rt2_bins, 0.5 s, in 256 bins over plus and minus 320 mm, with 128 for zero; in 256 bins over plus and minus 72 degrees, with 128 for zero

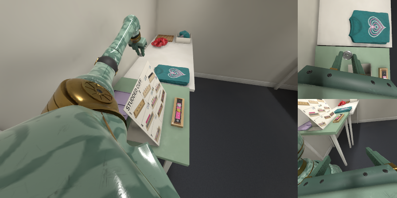R 276 -215 71, 42 81 -42, 89 -45 3, 110. L 440 760 267, 36 26 -90, 56 -83 -1, 29. Base. Head 60 45. Camera 109 71 571, 35 62 -70, 87 -50 0

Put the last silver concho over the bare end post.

0 128 128 128 128 128 128 0 152 105 126 125 132 122 200 128 128 128 128 128
